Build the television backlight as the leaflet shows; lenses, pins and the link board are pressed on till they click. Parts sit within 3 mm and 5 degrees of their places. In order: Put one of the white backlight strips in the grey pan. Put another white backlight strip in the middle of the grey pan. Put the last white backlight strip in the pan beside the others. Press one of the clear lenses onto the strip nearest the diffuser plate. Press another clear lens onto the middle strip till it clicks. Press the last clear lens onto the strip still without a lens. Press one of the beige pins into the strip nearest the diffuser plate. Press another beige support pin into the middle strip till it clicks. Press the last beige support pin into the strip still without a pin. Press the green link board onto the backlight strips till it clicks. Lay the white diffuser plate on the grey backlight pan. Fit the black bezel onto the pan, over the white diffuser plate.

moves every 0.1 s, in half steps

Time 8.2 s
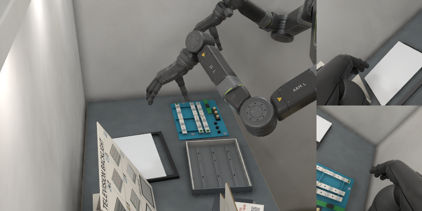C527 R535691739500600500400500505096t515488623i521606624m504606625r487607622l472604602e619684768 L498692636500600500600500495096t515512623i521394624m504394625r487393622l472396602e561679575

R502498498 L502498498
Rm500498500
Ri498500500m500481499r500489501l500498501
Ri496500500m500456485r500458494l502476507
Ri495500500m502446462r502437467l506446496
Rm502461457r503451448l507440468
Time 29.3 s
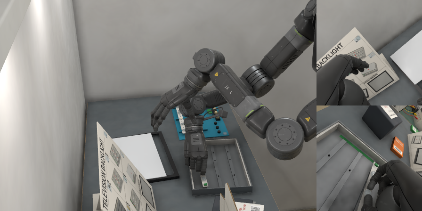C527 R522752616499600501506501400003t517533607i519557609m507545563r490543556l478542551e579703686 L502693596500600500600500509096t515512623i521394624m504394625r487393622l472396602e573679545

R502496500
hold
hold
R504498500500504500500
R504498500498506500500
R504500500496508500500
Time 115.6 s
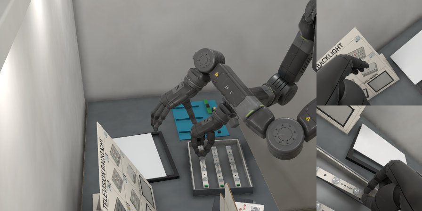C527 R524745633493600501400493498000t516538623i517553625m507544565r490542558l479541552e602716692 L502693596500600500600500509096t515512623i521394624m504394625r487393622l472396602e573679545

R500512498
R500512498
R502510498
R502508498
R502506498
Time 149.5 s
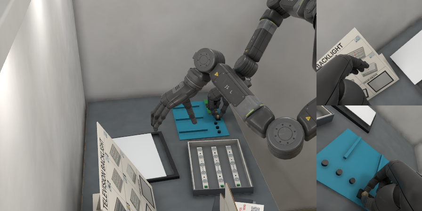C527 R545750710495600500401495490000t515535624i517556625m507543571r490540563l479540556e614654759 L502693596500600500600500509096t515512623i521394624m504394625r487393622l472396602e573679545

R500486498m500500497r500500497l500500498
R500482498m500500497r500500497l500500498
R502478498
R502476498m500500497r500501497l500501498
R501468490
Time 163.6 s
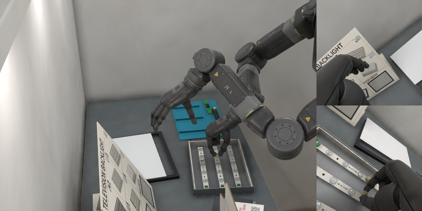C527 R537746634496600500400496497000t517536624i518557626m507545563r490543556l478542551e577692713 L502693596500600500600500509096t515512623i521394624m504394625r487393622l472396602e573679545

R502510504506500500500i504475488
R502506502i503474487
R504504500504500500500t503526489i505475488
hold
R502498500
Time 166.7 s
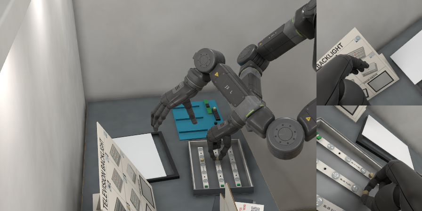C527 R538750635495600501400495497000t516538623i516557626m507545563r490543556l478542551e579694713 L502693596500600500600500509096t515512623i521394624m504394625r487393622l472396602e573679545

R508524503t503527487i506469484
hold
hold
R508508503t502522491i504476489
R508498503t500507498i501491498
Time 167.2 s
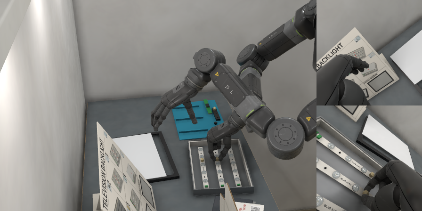C527 R538751635494600501400494497000t516538623i516557626m507545563r490543556l478542551e579694713 L502692596500600500600500509096t515512623i521394624m504394625r487393622l472396602e573679545

R508496503t500499500i499500500
Rt500498500i499500500
Rt500498500i500501499
Rt500498500i500501499
R504494500t500497500i500503499
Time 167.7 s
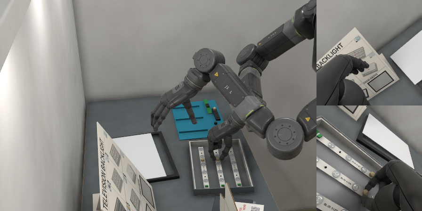C527 R539750635496600502400496497003t516535624i516561626m507545563r490543556l478542551e579694713 L502692596500600500600500509096t515512623i521394624m504394625r487393622l472396602e573679545

R502488498
R500482498
R500480500t500499500m500500502r500499501l500499501
R502478500t500498500r500499502l500500503
R502472500t500498501m500499507r500498506l500499504
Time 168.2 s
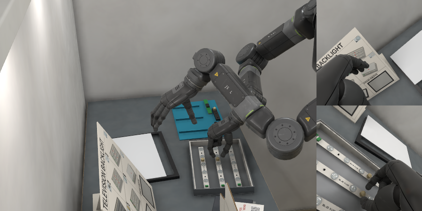C527 R539747635496600502400496497007t516532623i516564625m507544564r490542557l478541552e578693714 L502693596500600500600500509096t515512623i521394624m504394625r487393622l472396602e573679545

R500450500m500499504r500499504l501498506
R495426508m500498505r500497504e479470510
R483412537m500499504r500498503l500500502
R469416572500498500500r500499503l500500502
R452438605m499500502
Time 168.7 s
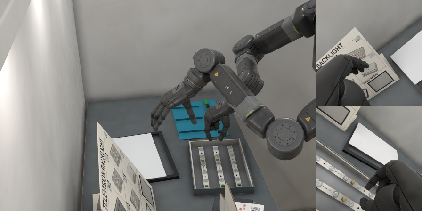C527 R536731641495600502400495497008t515530624i516564625m507542572r490539563l478540558e576685720 L502693596500600500600500509096t515512623i521394624m504394625r487393622l472396602e573679545

R445464622500498500500m499501502r500500502e537432603
R442486632500498500500r500501501e549432600
R448496635498496500500r500501501e559434593
R462498638m500501501r500501501e568434585
R482498641498496500500
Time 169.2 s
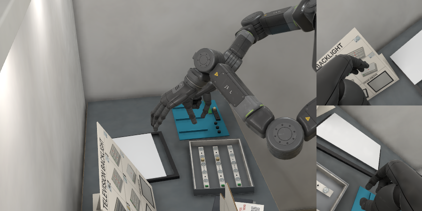C527 R523727673496600501400496494008t515530624i516564625m506543574r490540565l478540559e588669743 L502693596500600500600500509096t515512623i521394624m504394625r487393622l472396602e573679545

R508498641
R532500641500496500500
R554498632
R569500627500498500500
R575508620498498500500
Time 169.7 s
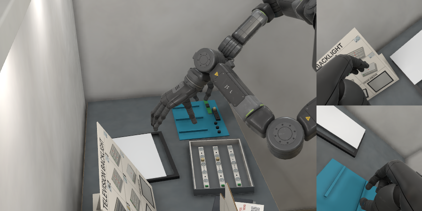C527 R531727707496600500400496492008t515530624i516564625m506544574r490540566l478540559e611650759 L502692596500600500600500509096t515512623i521394624m504394625r487393622l472396602e574679545

R574522614498498500500
R561546597500498500500
R545566567500498500500
R526572534
R511564511
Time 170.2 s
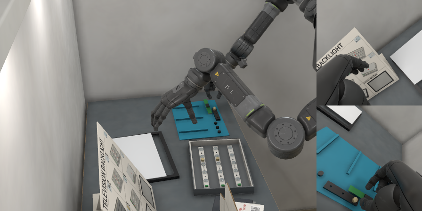C527 R544739727496600499401496490008t515530624i516564625m506544574r490540566l478540559e621641761 L502692596500600500600500509096t515512623i521394624m504394625r487393622l472396602e574679545

R502538498
hold
R500498498
hold
hold
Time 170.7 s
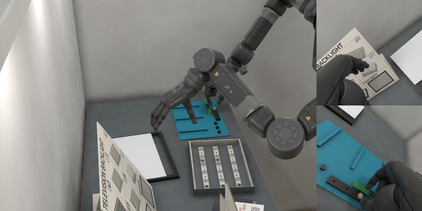C527 R544744727496600499401496490008t515530624i516564625m506544574r490540566l478540559e619644761 L502692596500600500600500509096t515512623i521394624m504394625r487393622l472396602e574679545

hold
hold
R498498500
hold
hold
R502496498
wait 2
R502506496
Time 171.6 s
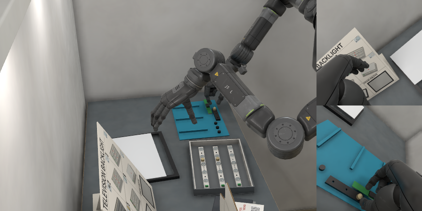C527 R543744728496600499401496490008t515530624i516564625m506544574r490540566l478540559e619644761 L502692596500600500600500509096t515512623i521394624m504394625r487393622l472396602e574679545

R500516496
R502522496
R500520498500498500500
R502516498
R502512498
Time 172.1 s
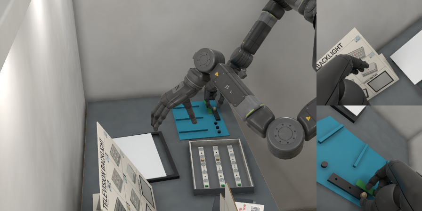C527 R543749727496600499401496490008t515530624i516564625m506544574r490540566l478540559e617647761 L502693596500600500600500509096t515512623i521394624m504394625r487393622l472396602e574679545

hold
hold
hold
Rt500505500i500495500
hold
Rt499505500i500495500
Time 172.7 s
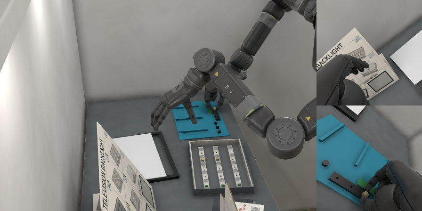C527 R543749727496600499401496490003t516534625i516561626m506544574r490540566l478540559e617648760 L502692596500600500600500509096t515512623i521394624m504394625r487393622l472396602e574679545

Rt499505500i500494500
Rt500501499i500498499
Rt501507497i501493497m500500499r500500499
Rt502513495i502488495m500500497r500500497l501500498
Rt502512497i502490497
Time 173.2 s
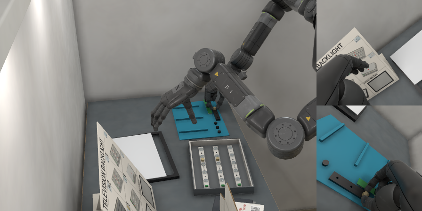C527 R543749727496600499401496490001t515535624i516558625m506544574r490540565l478540559e617648760 L502693596500600500600500509096t515512623i521394624m504394625r487393622l472396602e574679545

R500494498t501507498i501495498m500500497r500500497l501501497
R500490498i501494498m500500497r500500497
R500486498m500500497r500500497l500500498
R502482498t501506498m500500497r500500497l500500498
R502480498
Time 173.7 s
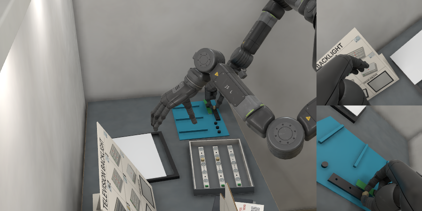C527 R543748727496600499401496490001t515536624i516558625m506544568r490540560l479540555e618647761 L502692596500600500600500509096t515512623i521394624m504394625r487393622l472396602e574679545

R502476500m500500497r500501498l500501498
R503468492
R502454476
R504450444502502500500m500500499r499501499l500500499
R509462408
